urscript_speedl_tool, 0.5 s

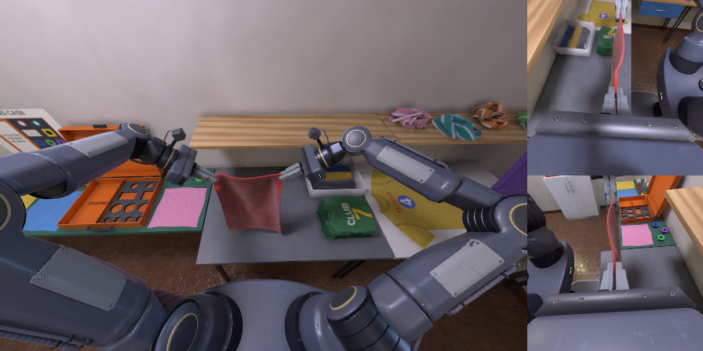R 63 416 370, -81 58 -3, -4 0 100, 3. L -160 416 361, 74 67 3, 4 0 -100, 3. Base. Head 0 48. Camera 843, 0 74 67, 100 0 0

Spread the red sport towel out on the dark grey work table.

speedl(in_tool([-0.010, -0.009, 0.002, 0.00, 0.00, 0.00]), a=5) # right
rq_move(255) # right
speedl(in_tool([-0.004, 0.010, 0.006, 0.00, 0.00, 0.00]), a=5) # left
rq_move(255) # left
set_base([0.000, 0.000, 0.000])
set_head([0.00, 0.00])
